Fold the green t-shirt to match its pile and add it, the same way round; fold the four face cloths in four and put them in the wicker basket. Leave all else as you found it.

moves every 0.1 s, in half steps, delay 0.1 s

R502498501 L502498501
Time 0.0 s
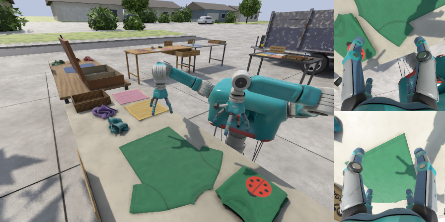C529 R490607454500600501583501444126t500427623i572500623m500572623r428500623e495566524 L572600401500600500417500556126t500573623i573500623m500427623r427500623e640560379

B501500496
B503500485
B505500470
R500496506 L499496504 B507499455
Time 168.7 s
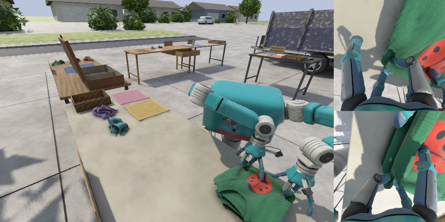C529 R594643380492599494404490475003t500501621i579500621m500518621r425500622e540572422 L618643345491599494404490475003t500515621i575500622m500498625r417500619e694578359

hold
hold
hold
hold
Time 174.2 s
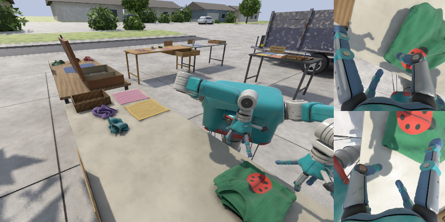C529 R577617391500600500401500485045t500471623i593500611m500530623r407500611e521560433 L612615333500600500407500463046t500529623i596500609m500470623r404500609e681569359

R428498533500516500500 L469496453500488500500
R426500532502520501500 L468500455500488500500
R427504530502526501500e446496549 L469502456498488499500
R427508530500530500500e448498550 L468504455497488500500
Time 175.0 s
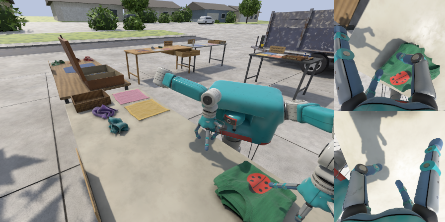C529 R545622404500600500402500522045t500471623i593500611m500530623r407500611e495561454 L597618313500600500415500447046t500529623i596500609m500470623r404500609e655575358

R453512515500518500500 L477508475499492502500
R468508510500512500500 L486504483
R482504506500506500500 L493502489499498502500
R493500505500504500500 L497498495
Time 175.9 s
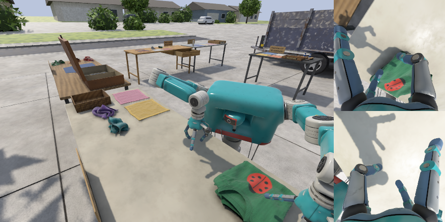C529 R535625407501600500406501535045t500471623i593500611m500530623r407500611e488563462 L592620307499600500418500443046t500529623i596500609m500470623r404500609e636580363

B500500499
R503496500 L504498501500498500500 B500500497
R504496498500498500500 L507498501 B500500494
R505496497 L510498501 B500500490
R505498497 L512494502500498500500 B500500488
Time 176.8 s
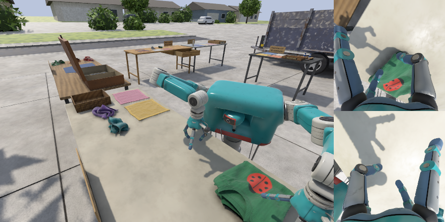C529 R534625408501600500407500537045t500471623i593500611m500530623r407500611e489563465 L589620307500600500417500444046t500529623i596500609m500470623r404500609e639579359

R513496485500494500500 L538496498500494500500 B500496480
R517498480500492500500 L544498498500492500500 B500495479
R518498479500492500500e515496476 L545498496500492500500 B500495478
R517498480500492500500 L545496496500492500500 B500493478
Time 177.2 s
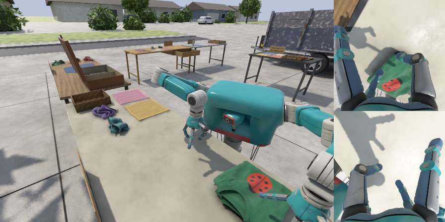C529 R533625409501600500407500537045t500471623i593500611m500530623r407500611e492564468 L587620307500600500416500445046t500529623i596500609m500470623r404500609e643577353

R520496480499490502500 L548496496500492500500 B499492478
R521498478499490502500 L551498496500492500500 B499491478
R521496478500492500500 L552496497500490500500 B499490477
R515496479500492500500 L548496496500490500500 B498489480
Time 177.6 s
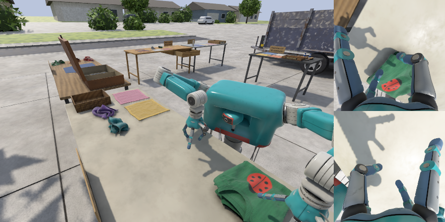C529 R533625409500600500407500538045t500471623i593500611m500530623r407500611e495563471 L586620307500600500416500446046t500529623i596500609m500470623r404500609e646576347

R518498479500490500500 L552498494500492500500 B497488482
R520496480500492500500 L551496498500492500500 B497487480
R516498484500494500500 L541496498500492500500e534490497 B497486480
R513498485500494500500 L534498497500494500500 B497485483
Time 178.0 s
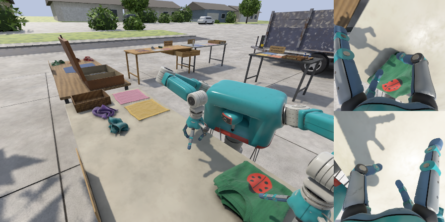C529 R533625409500600501407500537045t500471623i593500611m500530623r407500611e498564472 L587620307500600500416499445046t500529623i596500609m500470623r404500609e650575343

R513496485500494500500 L538496498500494500500 B497485486
R516496484499492502500 L538496498500494500500 B496484489
R513498488497494500500 L533498499500494500500 B496483491
R511496491498496499500 L524496499500494500500 B497483491
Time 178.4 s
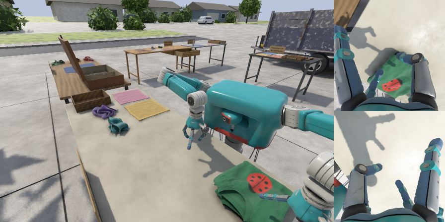C529 R533625408500600501407500536045t500471623i593500611m500530623r407500611e500565472 L588620307500600500417500445046t500529623i596500609m500470623r404500609e653573340

R504498495 L516496500 B497482495
R505498494500498500500 L517498499500498500500
R509496495500496500500 L518496500500498500500
L510498501
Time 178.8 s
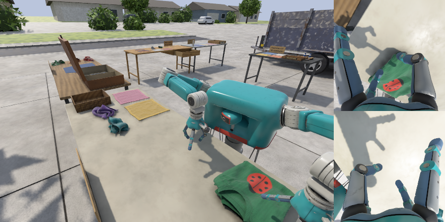C529 R533625407501600500407501536045t500471623i593500611m500530623r407500611e502565472 L590620307500600500418500443046t500529623i596500609m500470623r404500609e655573339

R501498498 L504498501
hold
hold
R502498501 L502496501
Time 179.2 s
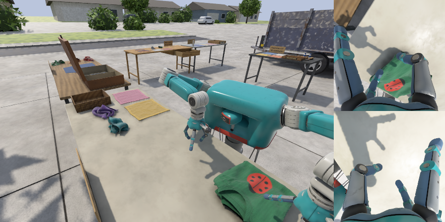C529 R534625407501600500406501535045t500471623i593500611m500530623r407500611e502565471 L591620306500600500418500443046t500529623i596500609m500470623r404500609e656573339

hold
hold
hold
R503498500t500506501i503500497m500493500 L502498501502502501500t500494500m500506500 B500500500
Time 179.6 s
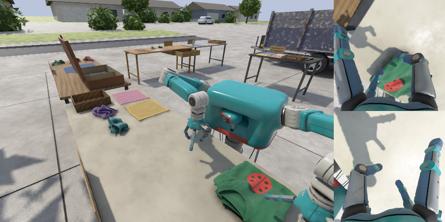C529 R534625407501600500406501535045t500471623i593500611m500530623r407500611e502565471 L592620306500600500418500443046t500529623i596500609m500470623r404500609e656573339

R505498494497502497500t500511501m500487500 L503498500500506503500t500488500m500511500
R506498487495506496500t500512500m500487500 L504500498502512504500t500488500m500511500
R513496488494508495500t500513499m500487499 L507498501503518505500t500488500m500511500
R517500480491510492500t500506497i502500498m500491496r498500498 L507500501505524509500t500495500m500510500
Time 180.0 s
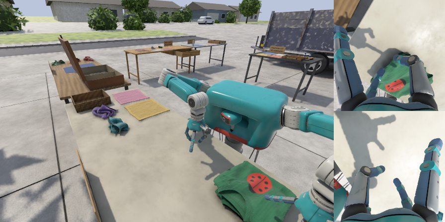C529 R534625404502600499407503536027t500480624i593500611m500520624r407500611e502566470 L592621306498600501415499447028t500519623i596500609m500478623r404500609e657573339

R515506473489510491500t500503500i503500497m500496500r497500497 L505506497507528511500t500495500m500505500
R515504473489510491500t500503499m500494498 L508506496507530511500m500505500
R519502474489512491500t500510495i501500499m500485492r499500499 L510504498505532512500t500494498i499500501m500507497r500500499
R519502474489512488500t500500501i503500497m500499500r497500497 L510504498505530512500t500499500i501500500m500502500
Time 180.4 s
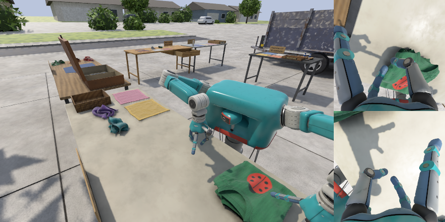C529 R538626399508599491410511543012t500487622i593500612m500512622r407500611e502568469 L593622306492599506406494465013t500512623i596500609m500486623r404500609e660576339

R518504473489512488500t500505498i502500498m500493496r498500498 L511506496508530512500r498500498
R515506476489512491500t500497503i504500496m500507505r496500496 L508506499508530512500
R515506479489512491500t500503499i504500497m500497499r497500497 L508508499507532511500r497500497
R514506480488512490500t500496502i505500496m500506503r496500496 L508508499507532511500r497500497
